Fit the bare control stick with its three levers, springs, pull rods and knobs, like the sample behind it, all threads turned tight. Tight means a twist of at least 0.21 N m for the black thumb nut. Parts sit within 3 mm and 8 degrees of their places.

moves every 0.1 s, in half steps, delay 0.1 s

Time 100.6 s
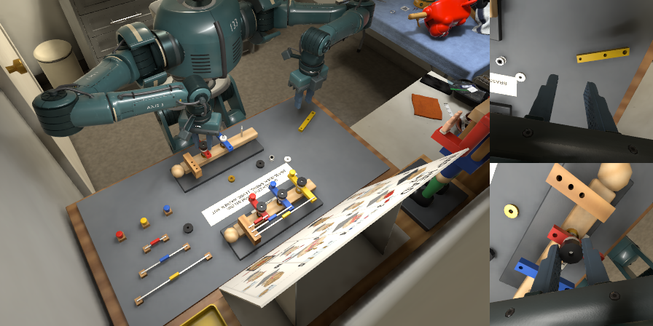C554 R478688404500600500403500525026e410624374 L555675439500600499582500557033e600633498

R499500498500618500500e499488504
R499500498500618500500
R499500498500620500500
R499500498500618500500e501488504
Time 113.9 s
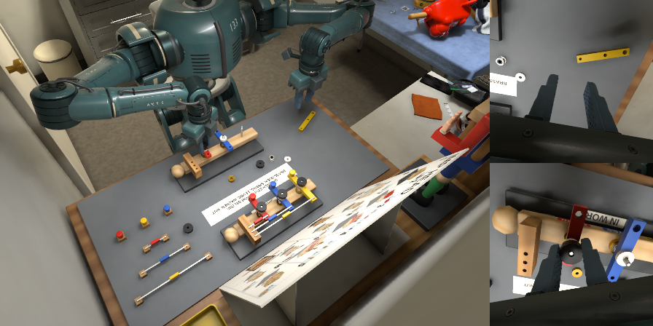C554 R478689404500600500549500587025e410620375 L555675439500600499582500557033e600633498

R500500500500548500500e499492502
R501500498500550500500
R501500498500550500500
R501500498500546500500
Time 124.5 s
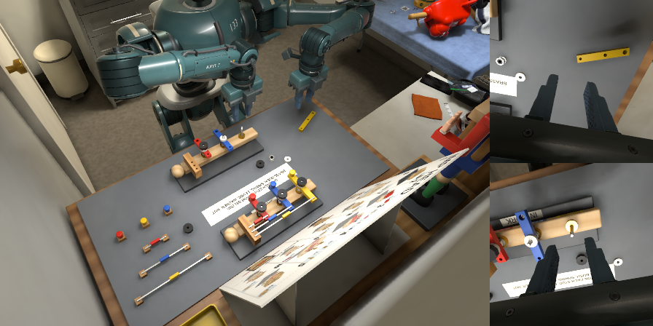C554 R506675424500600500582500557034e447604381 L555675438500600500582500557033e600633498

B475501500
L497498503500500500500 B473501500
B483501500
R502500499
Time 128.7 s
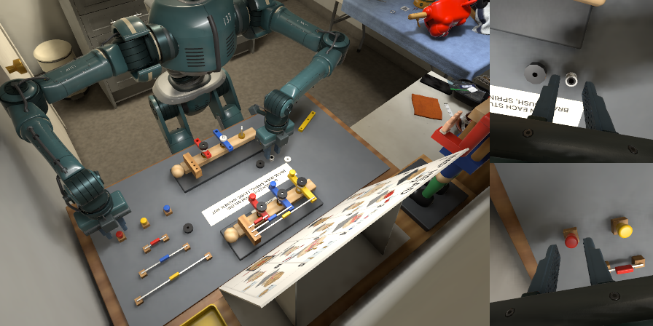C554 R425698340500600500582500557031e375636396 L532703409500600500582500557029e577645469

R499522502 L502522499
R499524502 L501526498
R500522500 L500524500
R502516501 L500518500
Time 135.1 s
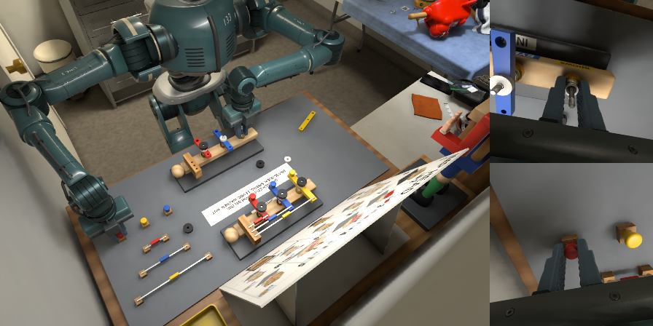C554 R425705340500600500582500557016e375637395 L507696423500600500582500557020e571640463

hold
R500492500 L500492500
R500472500 L500474500
R507452506 L502450501500498500500
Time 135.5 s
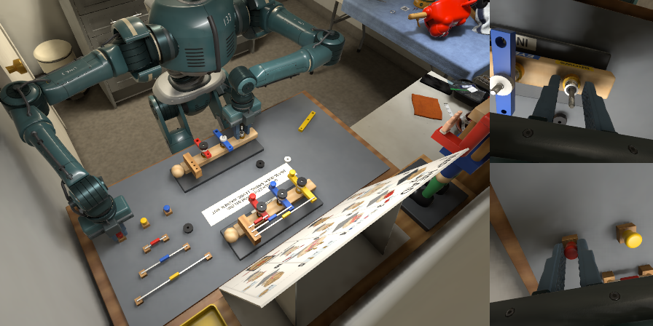C554 R425704340500600500582500557016e375637395 L507695423500600500582500557029e571640463

R519438527 L508426502500492500500
R534438548 L526426512500480500500
R546450568 L557452527500456500500
R554464579 L582488541500434500500
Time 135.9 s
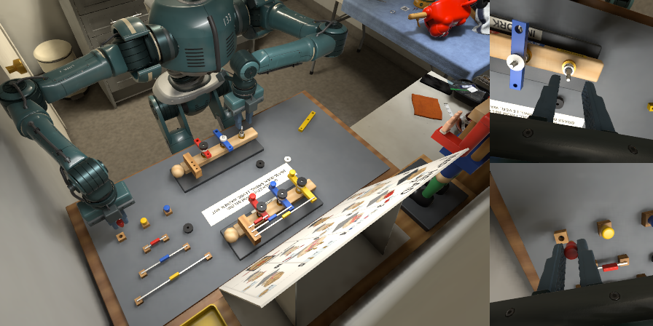C554 R429692345500600499582500557016e374636397 L509682424500600500578500563029e572633465

R559472582502500501500 L593512545500422500500
R558474584 L591526544500416500500
R558476584e516480490 L587534543500412500500
R558476584e520474487 L585538542500410500500
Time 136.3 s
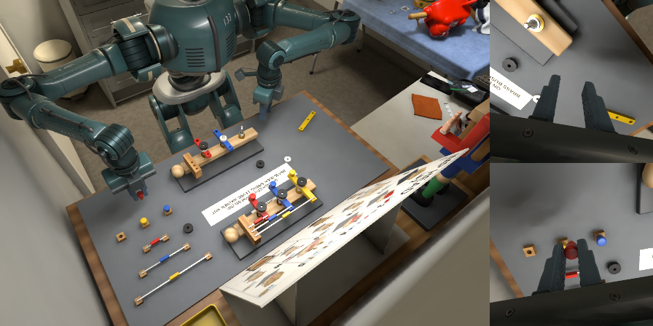C554 R441685362500600499582500557016e374635397 L528682433500600500534500594029e585634482

R558474584 L587540543500408500500
R558474584 L587540543500410500500e529514590
R559474582 L585538542500412500500
R559476582 L584538542500416500500
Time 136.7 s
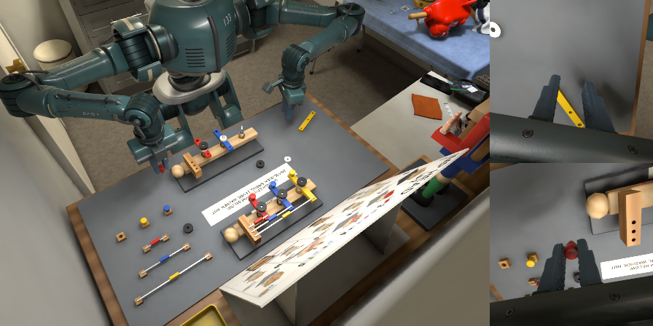C554 R452681378500600499582500557016e379629393 L544690441500600500475500597029e594638501

R558480584502500501500 L578538538500426500500
R557486582e565454478 L567538533500440500500
R554494577e568454481 L546538522500458500500
R547502566 L526530512500476500500
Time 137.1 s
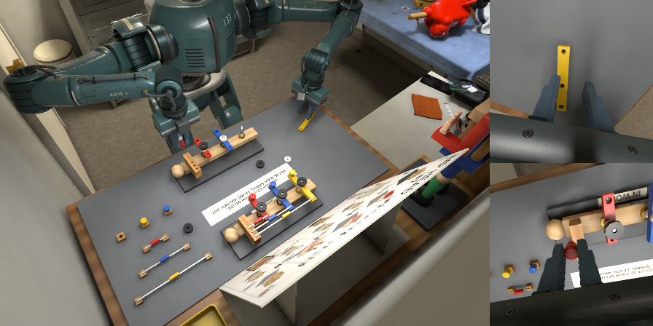C554 R466676398499600500582501557016e392620388 L563699450499600500423500564029e596642519

R535512550
R522514532 L502504501501498498500
hold
hold
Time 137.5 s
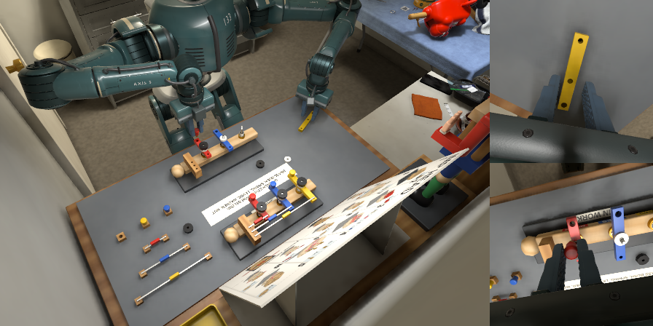C554 R474677409499600500582500557016e403615385 L567703452500600500416500555029e596643521

hold
R500500500
R500502500 L502502501
R499504502 L502506499
R497508503 L502510501
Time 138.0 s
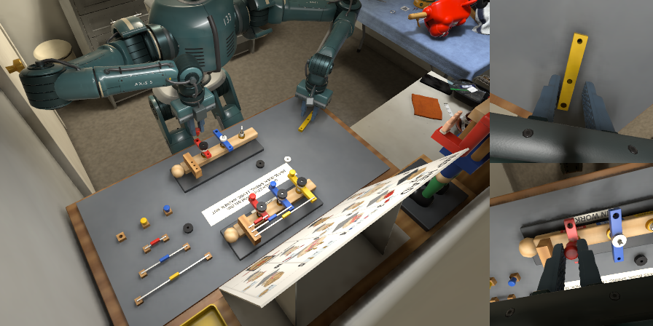C554 R474677410500600500582500557016e403615385 L567703452500600500416500555029e596643521

R497510503 L500512500
R497510503 L502512501
R497508503 L502510499
R495510503 L501510498
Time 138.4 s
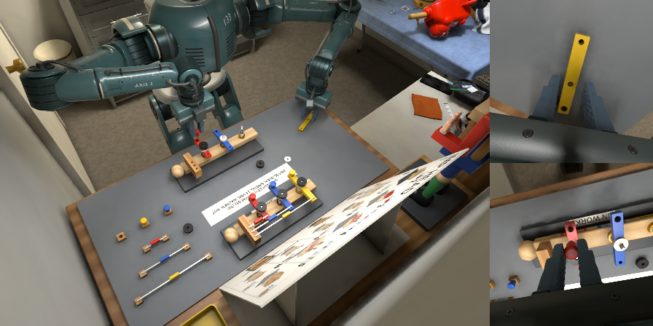C554 R473679410500600500582500557016e403616385 L567706452500600500416500555029e596644521

R495510503 L500510500
R497512503 L500510500
R497512503 L500510500
R498512501 L500508500
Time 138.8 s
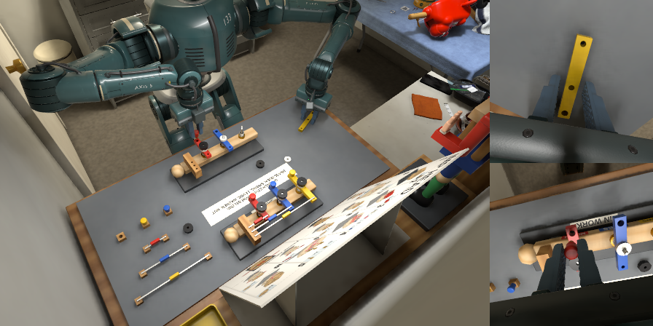C554 R472681411500600500582500557016e403617385 L567708452500600500416500555029e596645521

R500510500 L500504500
R500510500 L500504500
R499512502 L500504500
R499512502 L500504500
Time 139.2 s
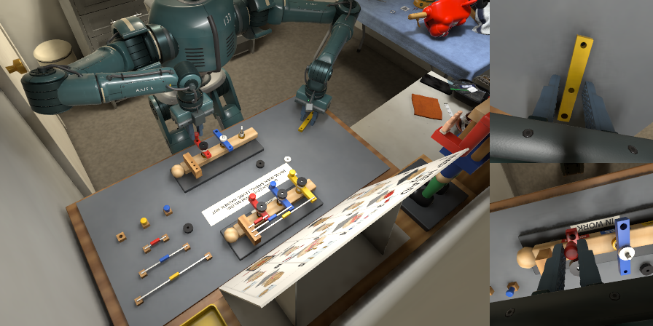C554 R472684411500600500582500557016e403618384 L567709452500600500416500555029e596645521

R500512500
R500512500
R500512500
R500516500
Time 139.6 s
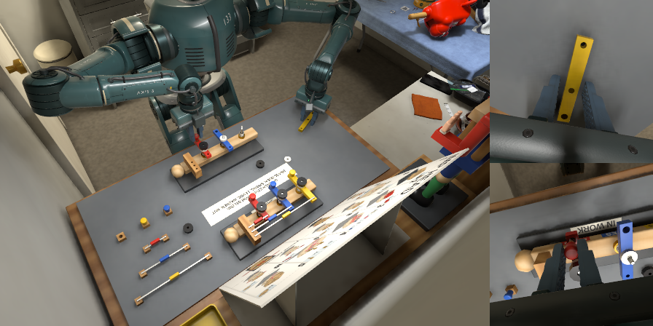C554 R472686411500600500582500557016e403619384 L567709452500600500416500555029e596645521

R500500500 L500500500
hold
R501498498
hold
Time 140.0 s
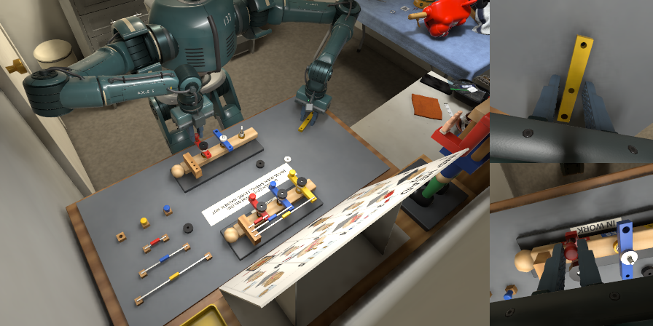C554 R472686411500600500582500557016e403619384 L567709452500600500416500555029e596645521

hold
hold
R500478500 L501504498
R500458500 L501508498
R504456495
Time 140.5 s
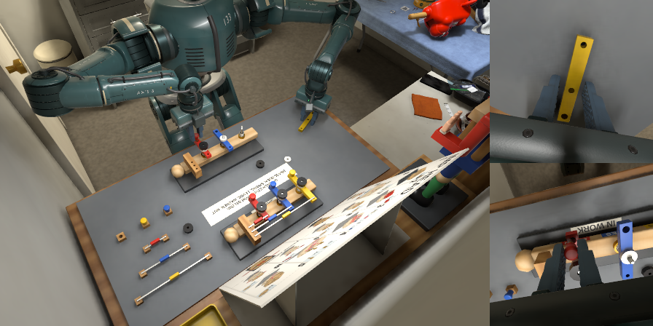C554 R472686411500600500582500557016e403619384 L567709452500600500416500555029e596645521

R509468490500502500500 L500508500
R509494492
R504514495
R501516498
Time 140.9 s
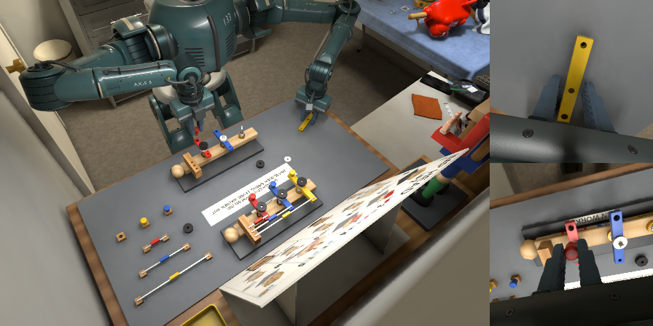C554 R473678410500600500582500557016e403616385 L567709452500600500416500555029e596645521

hold
hold
hold
R502502501 L500508500500500500471
R499506504 L500506500
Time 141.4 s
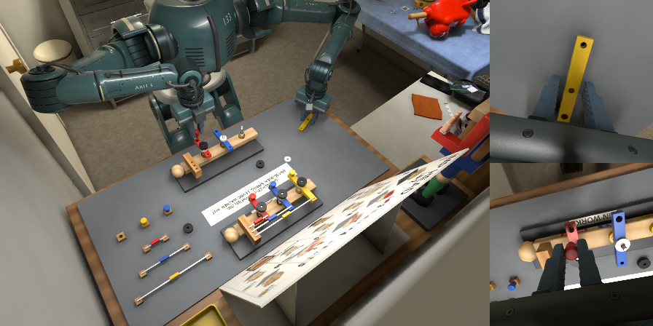C554 R473680410500600500583500557016e403617385 L567709452500600500416500555029e596645521

R498508506
R498508508 L502504499
R498508508 L502502499
R498510506
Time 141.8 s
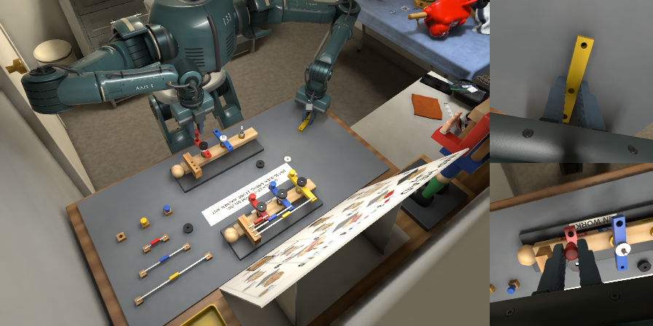C554 R473682411500600500582500557016e403618384 L567709452500600500416500555015e596645521

R498510506
R496510505
R497510503
R500512500
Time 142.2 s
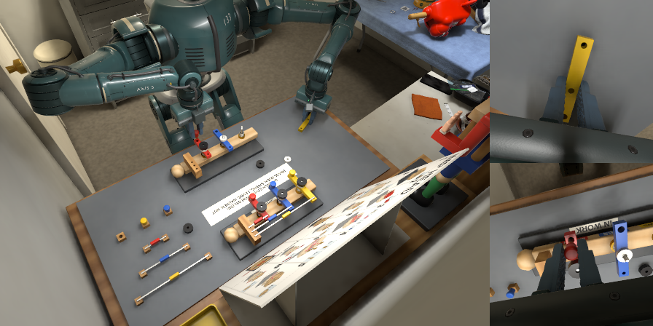C554 R472683412500600500583500557016e403618384 L567709452500600500416500555015e596645521

R502512501
R500512500
R500512500
R500512500e502496501
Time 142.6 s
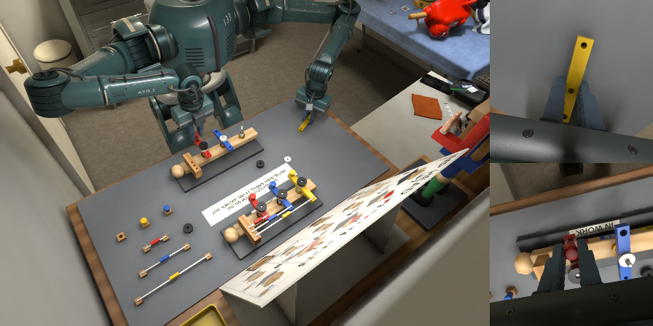C554 R472686413500600500582500557016e404619384 L567709452500600500416500555015e596645521

R500512500e502496501
R500512500
R500510500
hold
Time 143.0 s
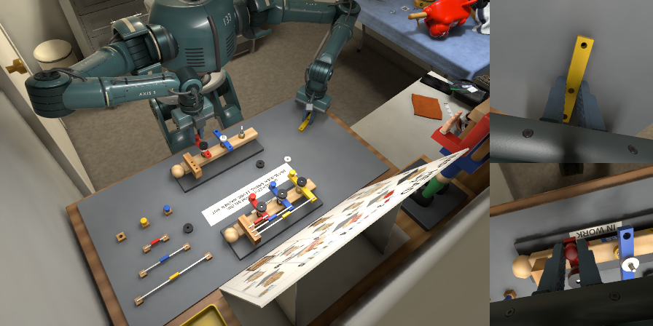C554 R472689413500600500582500557016e404619384 L567709452500600500416500555015e596645521

hold
R500500500
hold
R500500500500500500525
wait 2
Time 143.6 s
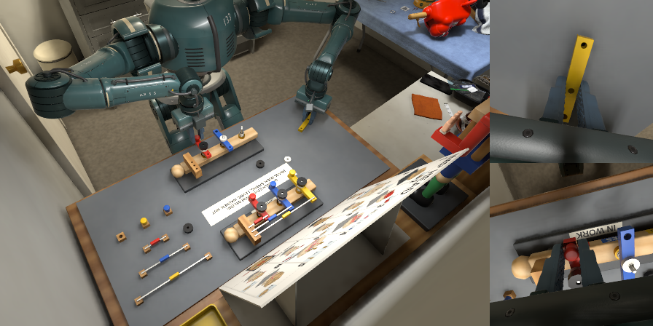C554 R472689413500600500582500557023e404620383 L567709452500600500416500555015e596645521

hold
hold
hold
R500488500
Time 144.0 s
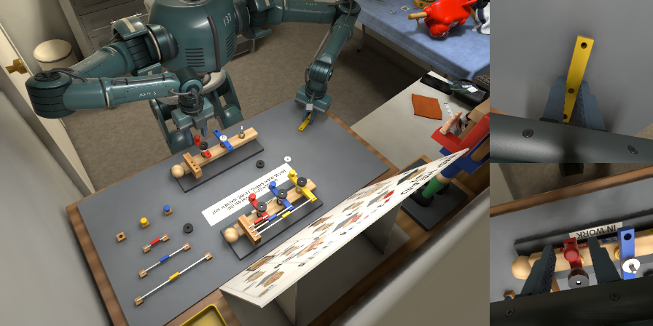C554 R472689413500600500582500557041e404620383 L567709452500600500416500555015e596645521

R500468500
R501456482500490500500
R500458452500468500500
R497468426500446500500
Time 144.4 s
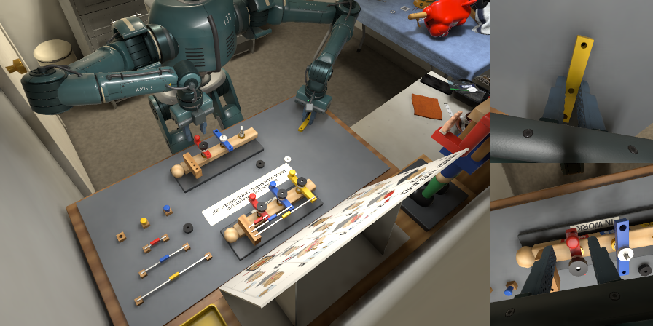C554 R472682410500600500579500561041e403618384 L567709452500600500416500555015e596645521

R498484410500432500500
R498498403500422500500e483520501
R496508401499414502500e488518498
R496514403498408499500e494518498
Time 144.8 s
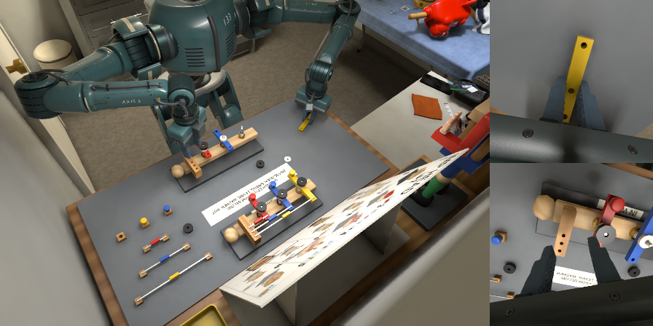C554 R471679391500600501539499592041e397622385 L567709452500600500416500555015e596645521

R497522405498408499500e499520496
R497530405498408499500e506518493
R498538408498406499500 L500502500
R499544414498408499500
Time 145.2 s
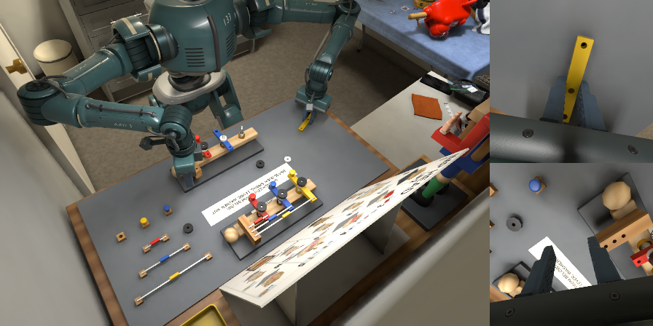C554 R470684370500600501473499596041e397626384 L567709452500600500416500555015e596645521

R498550416498412499500
R499554420498420499500
R499554427498428499500
R500548444498446499500e521514492
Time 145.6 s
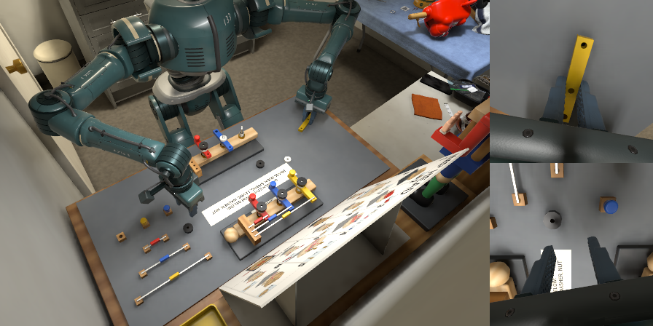C554 R470695353500600501422499563041e400632382 L567709452500600500416500555015e596645521

R500542465498462499500
R501528484498478499500
R502514494
hold
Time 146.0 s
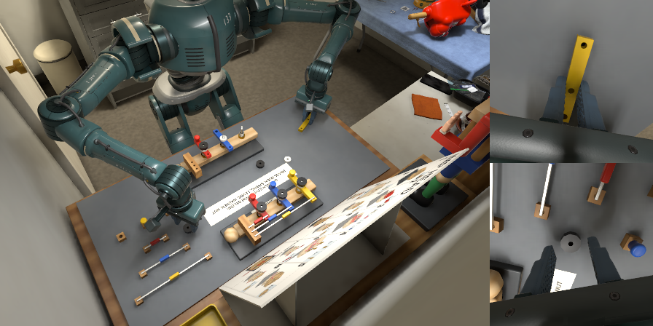C554 R469703346500600501409499542041e404635380 L567709452500600500416500555015e596645521

hold
hold
R499512502
R501524502
R500528500
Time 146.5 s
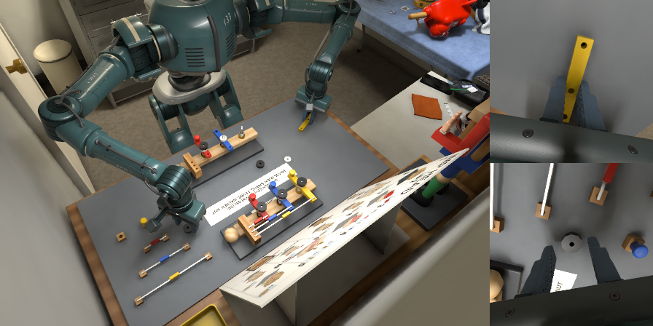C554 R470703346500600500409500542041e404635380 L567709452500600500416500555015e596645521

R500524500
R500520500
R502514501
hold
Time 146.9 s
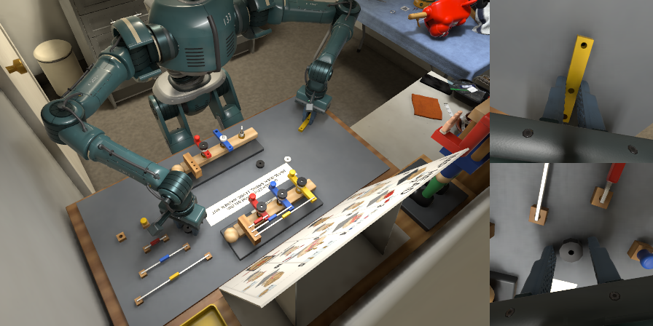C554 R470709346500600500409500542041e405637380 L567709452500600500416500555015e596645521

hold
R500504500500500500460
hold
hold
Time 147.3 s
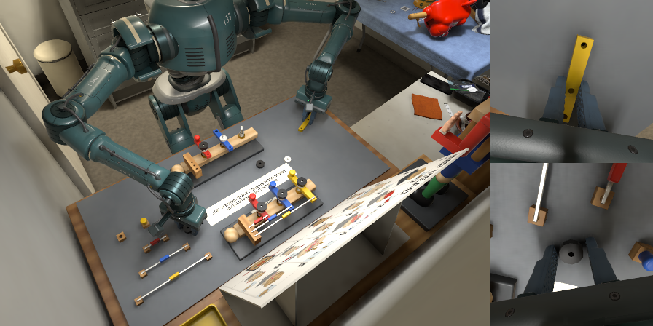C554 R470709347500600500409500542032e405637380 L567709452500600500416500555015e596645521

hold
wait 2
R500500500
R500482500
R501458502500496500500
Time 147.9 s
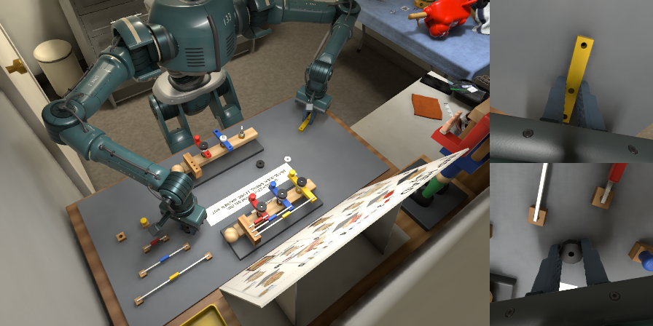C554 R470709347500600500409500542025e405637380 L567709452500600500416500555015e596645521

R510440524500476500500e490474505
R517432549500452500500e488470507
R520434566500432500500e488474507
R523440576500420500500e492476506
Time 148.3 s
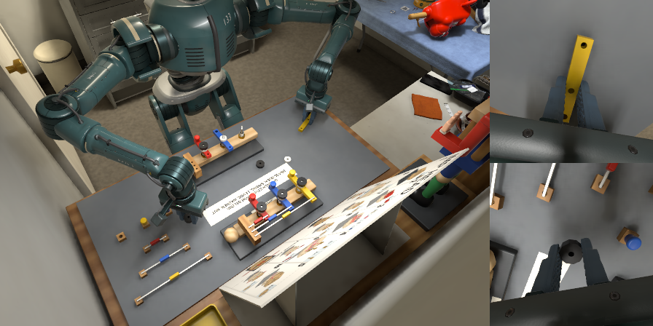C554 R471698352500600500403500526025e403633381 L567709452500600500416500555015e596645521

R525446583500414500500e499478504
R527450585502410501500e506480502
R527456590502406501500e517482499
R527464592500404500500e520486498
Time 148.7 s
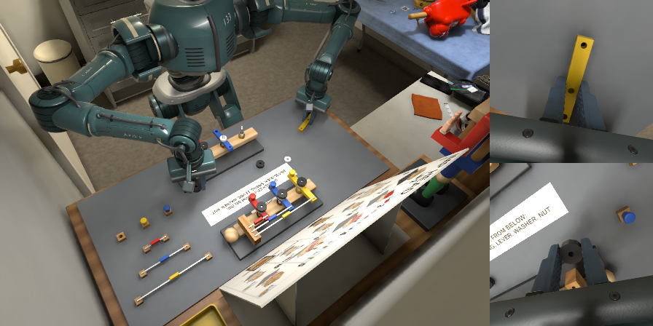C554 R477686369500600500407500464025e403628382 L567709452500600500416500555015e596645521

R529474592500404500500e528486496
R530480595500404500500e535482496
R530488595502410501500
R530492595502416501500
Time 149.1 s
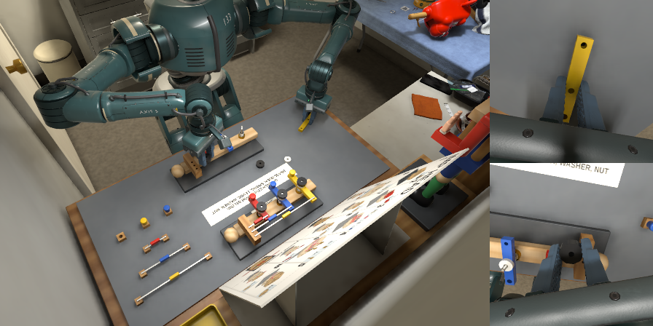C554 R482680386500600499445500416025e408624381 L567709452500600500416500555015e596645521

R527498592502424501500
R524500580500438500500
R520502560500456500500e542490498
R515502542502472501500e531488501
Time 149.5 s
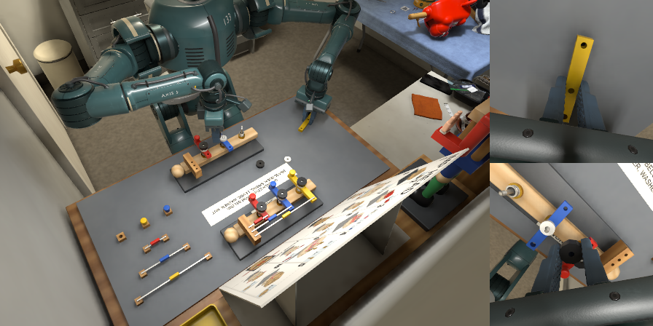C554 R488679406500600500503500400025e419623380 L567709452500600500416500555015e596645521

R508500521502486499500e513498500
R502500507e502500501
R498500499500500500500
hold
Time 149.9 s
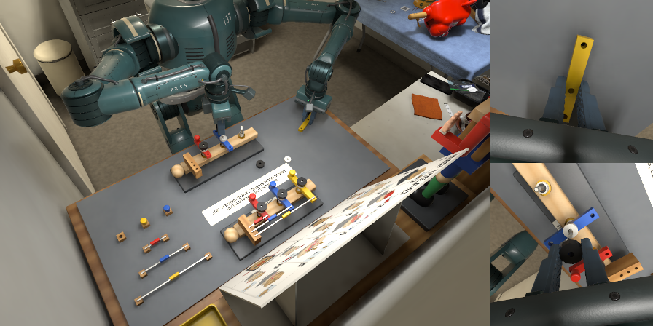C554 R491679414500600500521500402025e423622380 L567709452500600500416500555015e596645521

R502502501
R506510500
R510518501
R510522501
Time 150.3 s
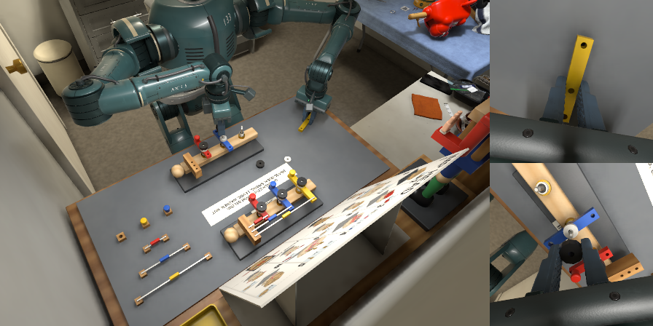C554 R491680414500600500521500402025e424622380 L567709452500600500416500555015e596645521

R508522502
R504518501
R500516500
R500520500
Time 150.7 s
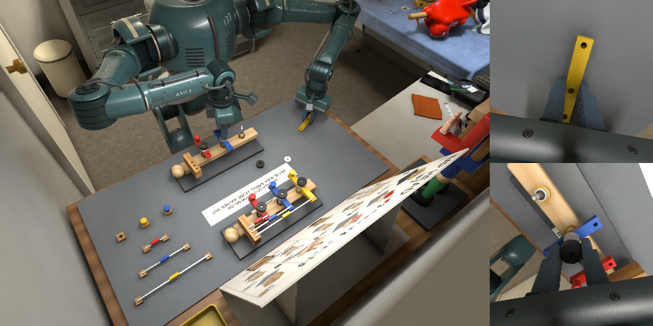C554 R492684414500600500521500402025e426624379 L567709452500600500416500555015e596645521

R500520500
R500514500
R500506500
hold
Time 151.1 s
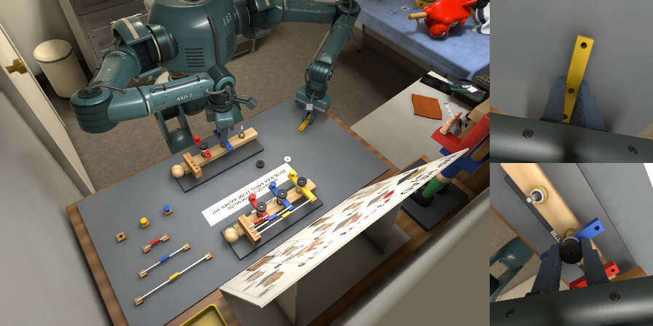C554 R492687414500600500521500402025e426626379 L567709452500600500416500555015e596645521

hold
R502502501500548500500
R502502501500596500500e499488502
R502502501500618500500
R502502501500620500500
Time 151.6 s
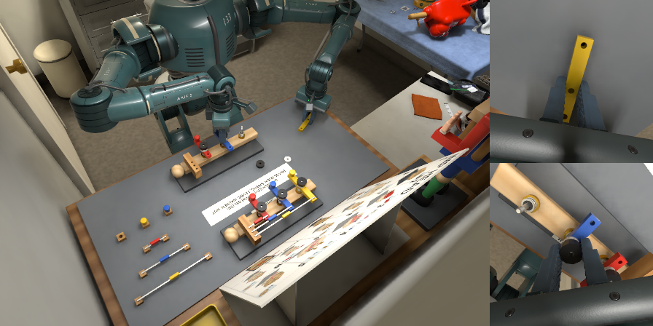C554 R492688414500600500488500401025e426625379 L567709452500600500416500555015e596645521

R502502501500618500500e499486502
R502502501500618500500
R502502501500618500500e503482505
R502502501500620500500
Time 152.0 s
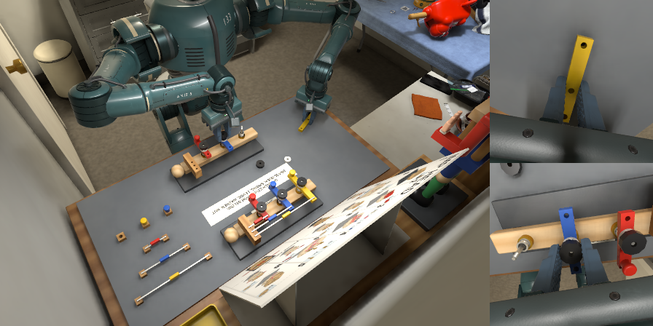C554 R492688414500600500416500445025e426622380 L567709452500600500416500555015e596645521

R502502501500618500500
R502502501500618500500e501484504
R500502500500618500500
R500502500500618500500
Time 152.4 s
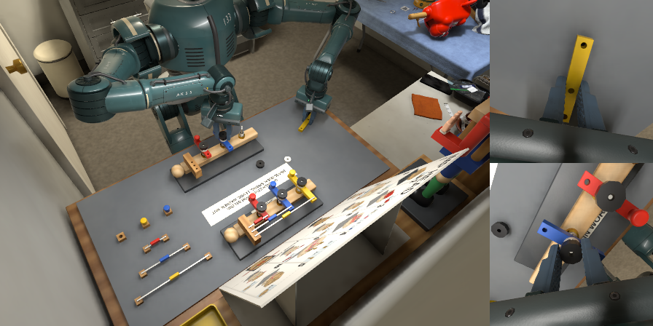C554 R492688414500600500402500519025e427619381 L567709452500600500416500555015e596645521

R500502500500620500500e502480507
R500502500500620500500
R500502500500618500500
R500502500500618500500e502482507
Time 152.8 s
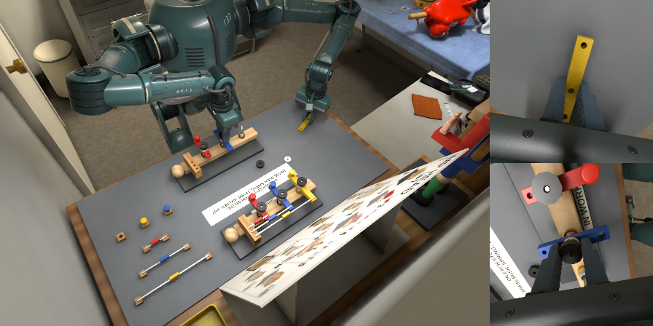C554 R492688414500600500451500587025e427615382 L567709452500600500416500555015e596645521

R500502500500620500500
R500502500500618500500e502478509
R500502500500618500500
R500502500500618500500
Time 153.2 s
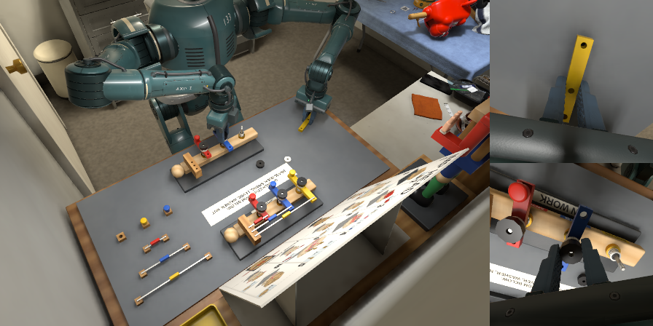C554 R492688414500600500545500589025e427611384 L567709452500600500416500555015e596645521

R500502500500620500500e503478509
R500502500500618500500
R500502500500618500500e504474514
R500502500501618498500
